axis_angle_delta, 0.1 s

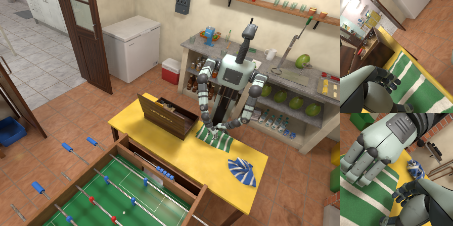R 544 55 68, -2 0 -100, 19 98 0, 40, tips 13 13 105, 18 65 105, 3 65 105, -10 66 102. L 448 90 59, 0 1 -100, -1 100 1, 40, tips 13 -13 104, 18 -66 105, 3 -65 105, -11 -66 102. Base. Camera 1598 138 1281, -64 -30 -71, -49 87 8

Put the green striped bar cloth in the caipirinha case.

right position: 0.4 1.2 -2.1; rotation: -0.02 -0.12 0.99 5.2; gripper: 4.0; thumb: 0.0 0.0 -0.1; index: 0.0 0.0 0.0; middle: 0.0 0.0 0.0; ring: 0.0 -0.1 0.0
left position: 0.1 -1.0 -1.1; rotation: 0.04 0.05 -1.00 5.0; gripper: 4.0; thumb: 0.0 0.0 0.0; index: 0.0 0.0 0.0; middle: 0.0 0.0 0.0; ring: 0.0 0.0 0.0
base: 0.0 0.0 0.0
